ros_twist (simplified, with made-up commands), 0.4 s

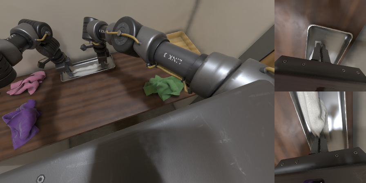R 651 16 23, 0 15 -99, 100 -2 0, 4. L 653 212 22, 0 0 -100, 100 -1 0, 5. Base. Camera 109 -22 621, 43 -16 -89, -34 -94 0

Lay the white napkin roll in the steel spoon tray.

right_twist: {linear: {x: 0.005, y: -0.002, z: 0.027}, angular: {x: 0.00, y: 0.00, z: 0.01}}
right_gripper: {position: 0.004}
left_twist: {linear: {x: 0.005, y: 0.003, z: 0.027}, angular: {x: 0.00, y: 0.00, z: 0.00}}
left_gripper: {position: 0.004}
cmd_vel: {linear: {x: 0.000, y: 0.000}, angular: {z: 0.000}}
